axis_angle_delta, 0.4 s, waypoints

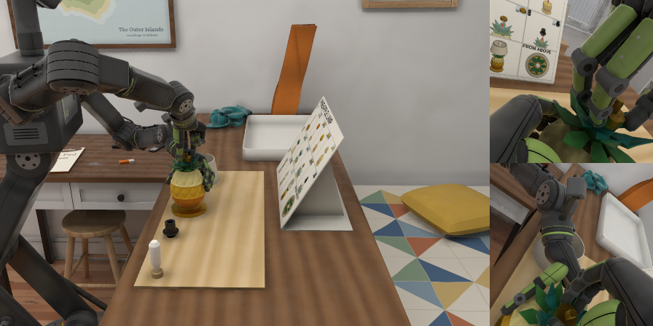R 426 -111 175, 0 1 -100, 25 97 1, 19, tips 28 32 123, 24 67 125, 4 67 125, -10 43 56, -22 42 51. L 427 -107 96, -23 -85 -47, -97 26 0, 92, tips 16 10 124, 22 -96 126, 5 -99 126, -12 -99 122, -28 -93 107. Base. Camera 458 -1341 650, 10 92 -38, 99 -11 -1

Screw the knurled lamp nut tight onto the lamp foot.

right position: 0.3 -0.1 1.0; rotation: -0.03 -0.06 1.00 5.1; gripper: 3.9; thumb: -1.3 -1.3 0.2; index: 0.0 0.8 0.0; middle: 0.2 0.5 0.0; ring: 0.0 -0.2 0.7; little: 0.0 -0.2 0.4
left position: 0.0 0.1 -0.2; rotation: 0.21 -0.04 0.98 0.3; gripper: 7.8; thumb: -0.2 -2.8 0.4; index: -0.2 2.2 0.1; middle: 0.0 1.1 0.0; ring: 0.1 0.5 0.1; little: 0.0 0.0 0.0
base: 0.0 0.0 0.0
